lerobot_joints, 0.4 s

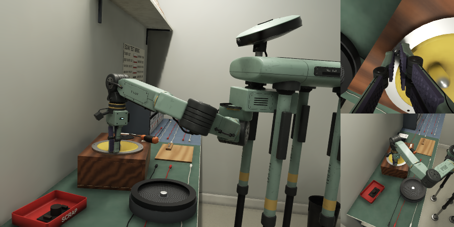R joints -58 104 76 104 73 100 -78, 694 33 153, 0 1 -100, 49 -87 0, 7. Torso joints 612. Base. Camera 618 1108 462, -11 -98 -15, -99 10 7
{"j1.pos": -58.2, "j2.pos": 103.9, "j3.pos": 75.7, "j4.pos": 104.1, "j5.pos": 73.1, "j6.pos": 100.1, "j7.pos": -78.2, "grip.pos": 6, "t1.pos": 612.3, "forward.pos": 0.0, "left.pos": 0.0, "turn_left.pos": 0.0}

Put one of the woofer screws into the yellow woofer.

{"j1.pos": -58.9, "j2.pos": 103.1, "j3.pos": 75.3, "j4.pos": 104.2, "j5.pos": 73.8, "j6.pos": 100.6, "j7.pos": -23.6, "grip.pos": 5, "t1.pos": 612.5, "forward.pos": 0.0, "left.pos": -0.1, "turn_left.pos": 0.0}
